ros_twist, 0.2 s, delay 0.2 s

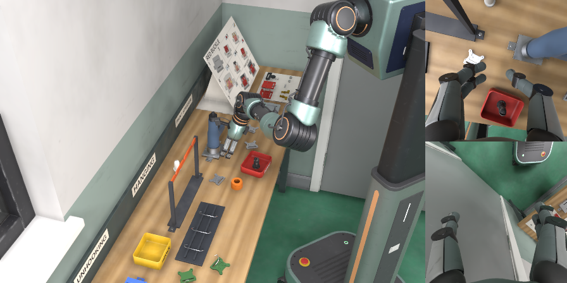R 407 -456 414, 0 0 -100, 0 100 0, 126, tips 0 -75 146, 12 74 147, -12 74 147. L 324 430 98, 21 26 -94, 82 -57 3, 34, tips 0 26 146, 12 -25 147, -12 -25 146. Base. Camera -873 1089 1233, 70 -35 -63, -46 -89 -1

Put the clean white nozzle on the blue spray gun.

right_twist: {linear: {x: -0.001, y: -0.002, z: 0.000}, angular: {x: 0.00, y: 0.00, z: 0.00}}
right_gripper: {position: 0.126}
right_thumb: {thumb_x: 0.000, thumb_y: 0.000, thumb_z: 0.000}
right_index: {index_x: 0.000, index_y: 0.000, index_z: 0.000}
right_middle: {middle_x: 0.000, middle_y: 0.000, middle_z: 0.000}
left_twist: {linear: {x: 0.180, y: 0.171, z: -0.001}, angular: {x: -0.11, y: 0.08, z: 0.55}}
left_gripper: {position: 0.034}
left_thumb: {thumb_x: 0.000, thumb_y: 0.000, thumb_z: 0.000}
left_index: {index_x: 0.000, index_y: 0.000, index_z: 0.000}
left_middle: {middle_x: 0.000, middle_y: 0.000, middle_z: 0.000}
cmd_vel: {linear: {x: 0.000, y: 0.000}, angular: {z: 0.00}}
